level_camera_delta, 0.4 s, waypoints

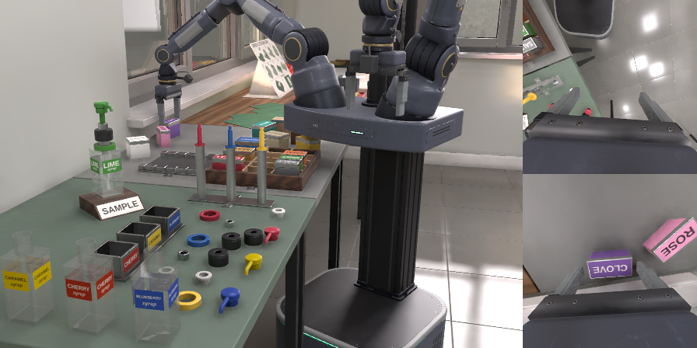R -329 424 2074, 0 100 0, -37 0 -93, 97. L 246 236 1266, 0 100 0, 77 0 -64, 110. Base. Camera 495, 0 29 96, 100 0 0

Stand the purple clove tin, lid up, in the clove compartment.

R500518500500499501480 L501500499500500500500 B500500500
